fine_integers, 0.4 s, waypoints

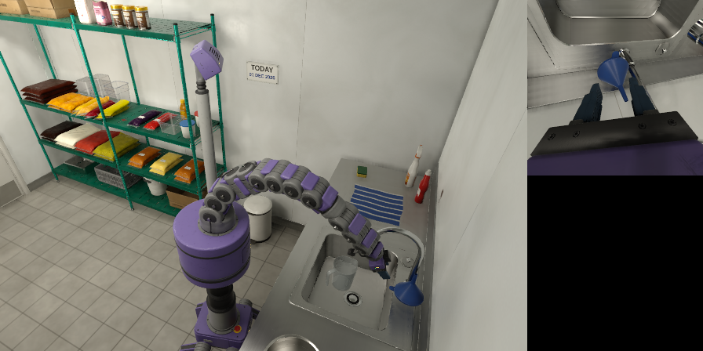R 745 -121 409, 50 17 -85, 0 98 20, 47. Base. Camera 411 -998 1425, -14 81 -57, 99 17 0
74465,-12132,40887,718,26040,2594,4674,0,0,0

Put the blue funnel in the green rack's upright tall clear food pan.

78219,-10468,39739,-1778,25679,553,4674,1,-1,0
